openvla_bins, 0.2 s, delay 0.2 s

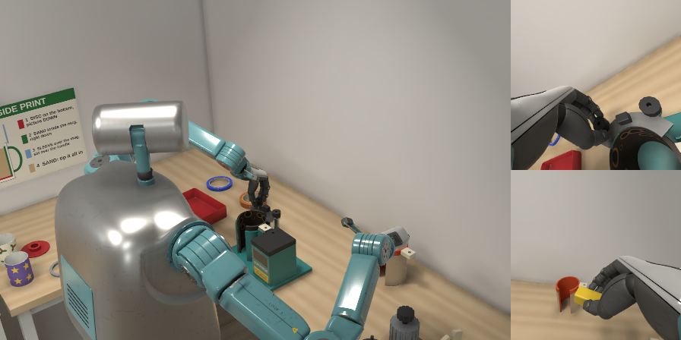R 324 194 1571, -8 37 93, 90 -37 23, 19, tips 15 28 124, 21 62 125, 4 62 125. L 9 94 1961, 5 89 46, -56 41 -72, 20, tips 15 -28 124, 24 -65 125, 7 -63 125. Base. Camera 1172, -5 -88 -47

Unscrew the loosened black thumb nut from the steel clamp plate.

128 128 128 128 128 128 10 128 128 128 128 128 128 128 128 128 128 129 128 124 47 84 15 128 128 128 128 128 128 128 128 128 128 128 128
